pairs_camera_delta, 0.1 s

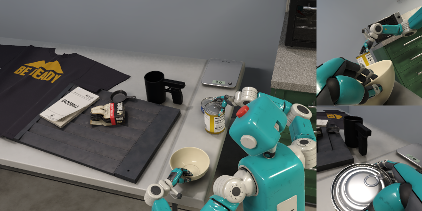R 236 17 1656, -61 71 36, -21 -58 78, 63, tips 10 -9 80, 14 80 75, 3 80 76, -8 78 76, -18 73 65. L 112 259 1457, 75 24 61, -18 97 -17, 2, tips 10 -25 82, 14 -40 83, 3 -35 84, -8 -33 81, -19 -35 72. Camera 1207, -9 -76 -64

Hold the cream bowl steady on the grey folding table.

R: position x=-1 y=+1 z=+1 rotation rx=-0.2 ry=+0.1 rz=-0.1 thumb thumb_x=+0 thumb_y=+32 thumb_z=+2 index index_x=-1 index_y=-21 index_z=+6 middle middle_x=+0 middle_y=-14 middle_z=+3 ring ring_x=+0 ring_y=-6 ring_z=+2 little little_x=+0 little_y=+1 little_z=-1 | L: position x=+0 y=+0 z=+0 grip=-2 thumb thumb_x=+0 thumb_y=-4 thumb_z=-2 index index_x=+0 index_y=+5 index_z=-1 middle middle_x=+0 middle_y=+2 middle_z=-2 ring ring_x=+0 ring_y=+3 ring_z=+0 little little_x=+0 little_y=+4 little_z=+0
